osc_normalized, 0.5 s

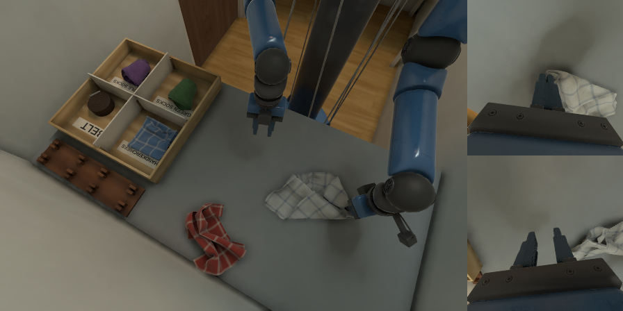R 347 -46 112, 16 6 -99, -34 94 0, 32. L 421 285 63, 0 0 -100, 69 -73 0, 2. Base. Camera 664 68 731, -30 -22 -93, -50 86 -4

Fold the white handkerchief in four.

[0.020, 0.197, -0.052, -0.033, 0.103, -0.099, 0.33, -0.002, 0.273, -0.162, -0.006, 0.005, 0.043, 0.99, 0.000, 0.000, 0.000]
